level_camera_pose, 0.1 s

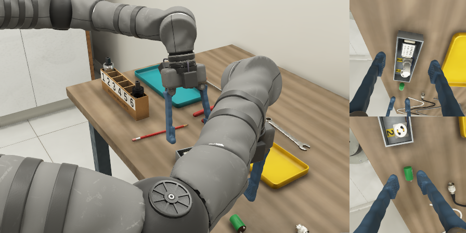R 126 539 571, 0 100 0, 93 0 37, 36. L 39 528 777, 12 94 -32, 93 0 37, 86. Camera 1419, 0 53 85, 100 0 0
R532635393500600500593500537036 L510632444512594468593500537086

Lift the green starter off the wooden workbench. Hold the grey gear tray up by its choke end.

R531635393 L510633444512594468593500537086
